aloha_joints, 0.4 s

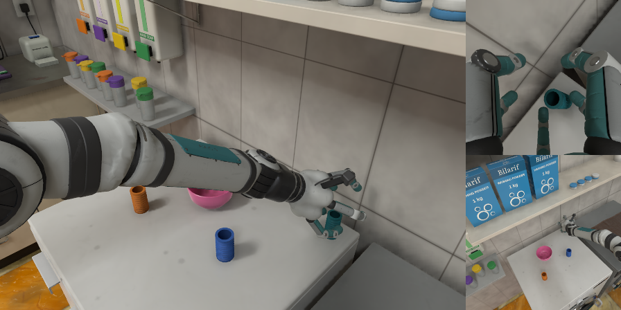R joints 32 91 33 -80 19 -87, 783 -549 938, 47 -67 -57, -32 47 -82, 85, tips 0 -51 147, 48 -15 147, 29 41 146, -29 41 146, -48 -15 147. Torso joints 849. Camera 201 -461 1437, 80 21 -56, 25 -97 -1
[0.561, 1.580, 0.574, -1.399, 0.329, -1.515, 0.54, 0.000, -0.051, 0.147, 0.048, -0.015, 0.147, 0.029, 0.041, 0.146, -0.029, 0.041, 0.146, -0.048, -0.015, 0.147, 0.849]

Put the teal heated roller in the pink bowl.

[0.564, 1.619, 0.509, -1.336, 0.331, -1.584, 0.52, 0.000, -0.049, 0.147, 0.047, -0.015, 0.146, 0.028, 0.038, 0.147, -0.028, 0.038, 0.147, -0.046, -0.015, 0.147, 0.849]
